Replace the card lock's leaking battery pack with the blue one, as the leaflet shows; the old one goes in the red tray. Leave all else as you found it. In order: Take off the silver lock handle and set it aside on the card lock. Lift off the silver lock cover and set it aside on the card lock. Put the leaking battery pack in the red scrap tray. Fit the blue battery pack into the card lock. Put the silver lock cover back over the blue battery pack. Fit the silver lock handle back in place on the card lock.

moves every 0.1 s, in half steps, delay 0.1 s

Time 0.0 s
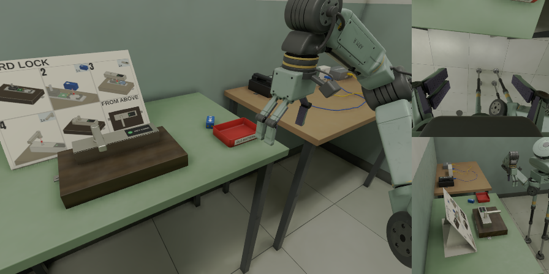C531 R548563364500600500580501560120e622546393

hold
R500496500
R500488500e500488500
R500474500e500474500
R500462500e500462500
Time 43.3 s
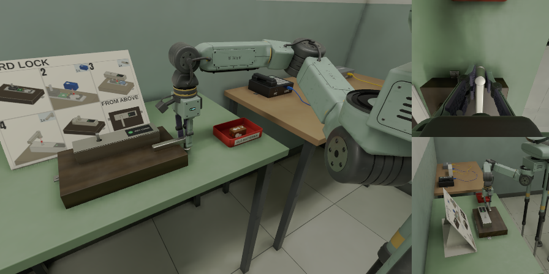C531 R489591398500600500552500415019e576534424

R500454500
R498424499500484500500
R496402499500460500500
R479400494500438500500
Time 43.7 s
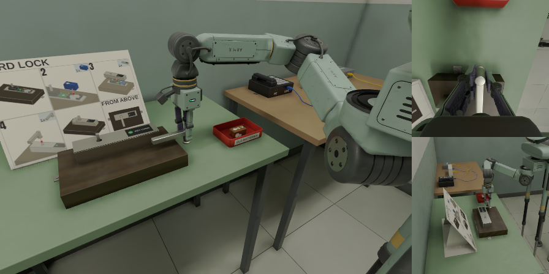C531 R489579398500600500560500420019e575529422

R454418487500428500500
R429444480499428498500
R410478473502434499500
R401498472501438502500
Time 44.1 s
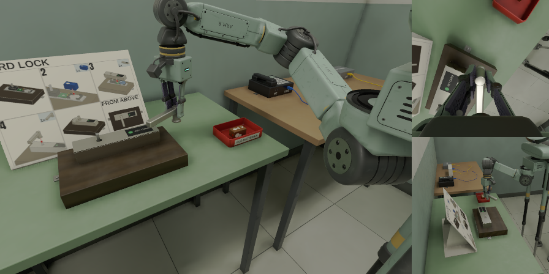C531 R480564396500600499589499454019e564527420

R401504472501442502500
R399504470501442502500
R397506471501442502500
R399506472501444502500
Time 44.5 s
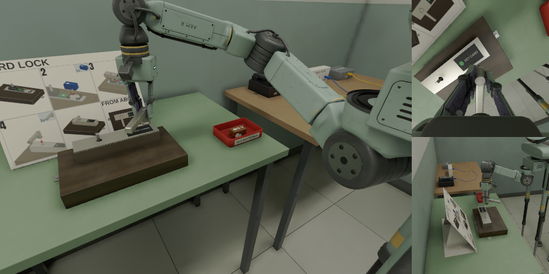C531 R459564389501600500600499497019e541529413

R399506472501442502500
R404506473501446502500
R415506476501452502500
R441504485501466504500
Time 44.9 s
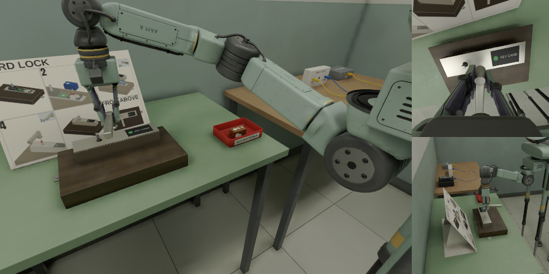C531 R438565383501600499592499538019e521531401

R473502494
hold
hold
hold
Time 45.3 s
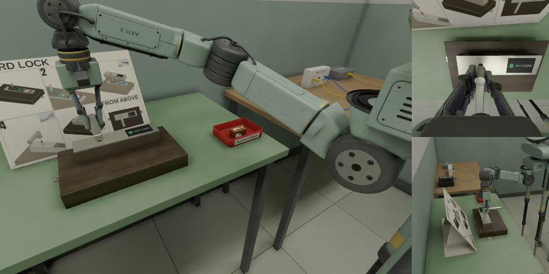C531 R430566381500600500586500552019e515532395

hold
R500510500500498500500
R500522500
R498530501499498498500
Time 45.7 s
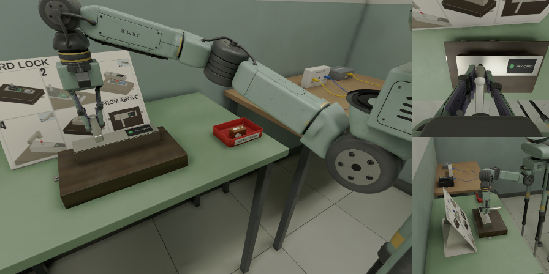C531 R430568381500600500585500552019e516533396

R498528501
R500526500
R500522500
R500520500
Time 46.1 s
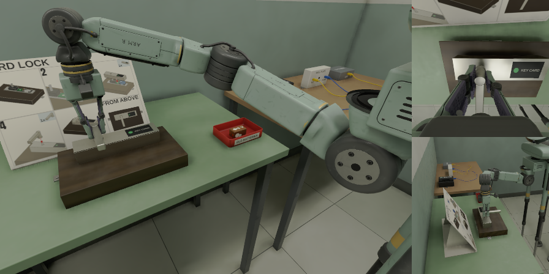C531 R430574381500600500585500553019e516535397

R500524500
hold
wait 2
R500508500
R500498500
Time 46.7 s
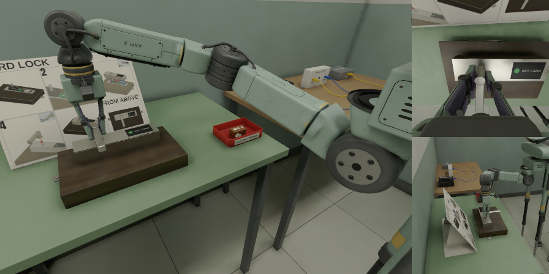C531 R430574381500600500585500553019e516535397

R500494500
R500494500500500500500
hold
hold
R500496500500500500540
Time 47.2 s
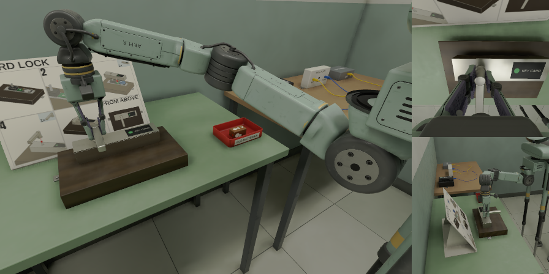C531 R430574381500600500585500553019e516535397

R500496500500500500540
R500500500500500500540
R500498500500500500540
R500476500500500500540
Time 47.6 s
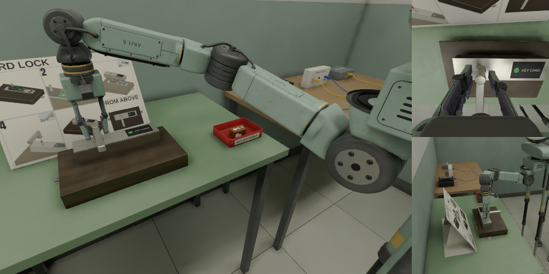C531 R430573381500600500585500553043e516535397

R500448500500500500540
R501428498500500500540
R504424493500500500540
R512426478500500500540
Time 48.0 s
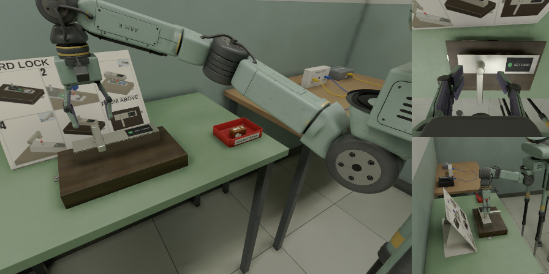C531 R430562381500600499585500553074e515530394

R522432464502500499540
R530454453502500499533
R528470454
R517486474
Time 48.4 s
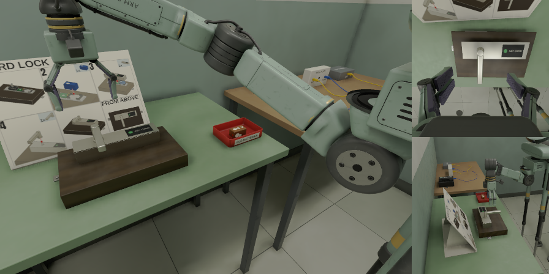C531 R436549372500600500585500553114e517522391

hold
hold
R500502500
hold
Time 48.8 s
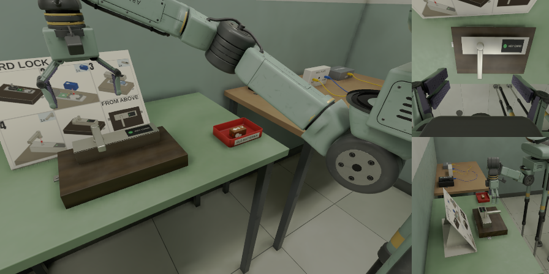C531 R436548371500600500585500553120e517522391

hold
hold
hold
hold
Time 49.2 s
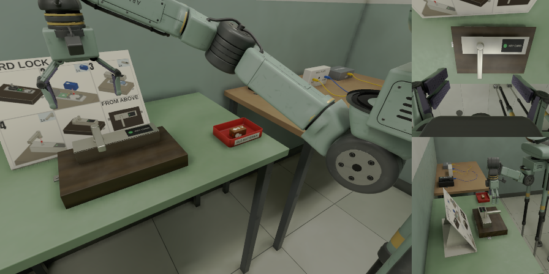C531 R436548371500600500585500553120e517522391

hold
hold
hold
hold
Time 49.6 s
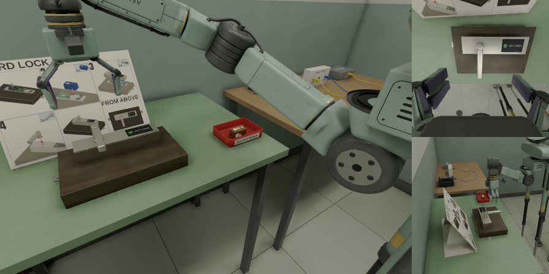C531 R436548371500600500585500553120e517522391

done
